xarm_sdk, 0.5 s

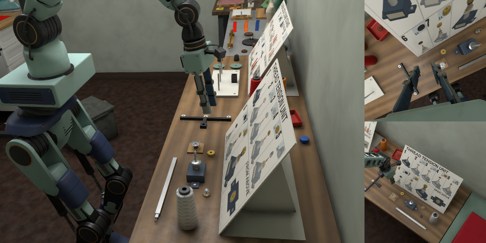R 555 -13 134, 17 -1 -99, -20 -98 -2, 38. Base. Camera 723 -957 654, -23 83 -52, 97 21 -8
arm.set_servo_cartesian([555.4, -13.3, 133.7, -178.6, -9.5, -11.7])
arm.set_gripper_position(233)
base.move(0.0, 0.0, 0.0)

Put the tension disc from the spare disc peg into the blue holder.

arm.set_servo_cartesian([516.6, -70.3, 79.5, -180.2, -0.4, -24.2])
base.move(-0.1, 0.0, 0.0)
